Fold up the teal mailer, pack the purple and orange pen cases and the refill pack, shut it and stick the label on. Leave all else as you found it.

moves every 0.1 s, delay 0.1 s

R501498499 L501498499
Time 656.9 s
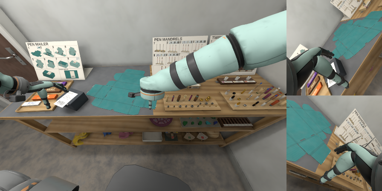C548 R510598328500600500524500597080t513490603i518589604m503590605e560510281 L401582319500600500476500403081t513510603i518411604m503411605e368567235

B501504502
B504513507
B507525514
R496500501 B510537521
B513547527
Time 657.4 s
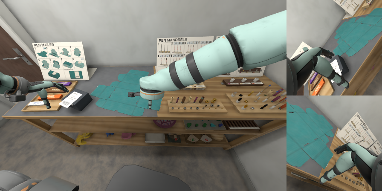C548 R509598328499600500524500597080t513490603i518589604m503590605e560510280 L400581320500600500476500403081t513510603i518411604m503411605e368567236

B515554531
B515557533
B515558534
B515557532
B514552529
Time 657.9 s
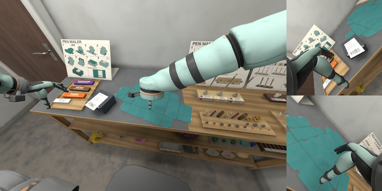C549 R510598327500600500524500597080t513490603i518589604m503590605e564510278 L401582319500600500476500403081t513510603i518411604m503411605e372567235

B512544525
B509534520
B506522513
B503510506
hold
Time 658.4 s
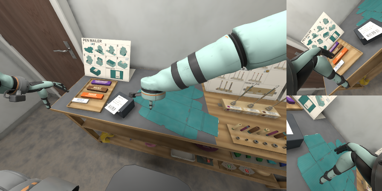C549 R511598327500600500524500597080t513490603i518589604m503590605e564510279 L402582319501600500476500403081t513510603i518411604m503411605e371566234

hold
hold
hold
hold
L499499499
